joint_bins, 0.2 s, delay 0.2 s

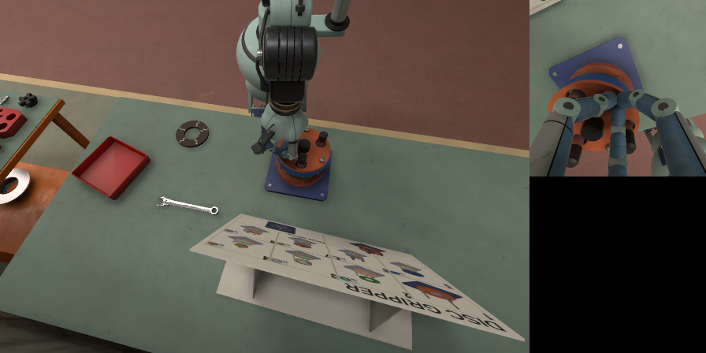R joints 2 19 100 0 52 153, 470 -13 125, 0 0 -100, -90 -43 0, 2, tips 0 -10 145, 8 3 145, -8 5 145. Torso joints 224. Base. Camera 806 -47 614, -48 -2 -88, 1 100 -2

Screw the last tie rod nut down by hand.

128 128 128 128 128 128 13 128 124 128 131 130 128 125 130 128 128 128 128 128
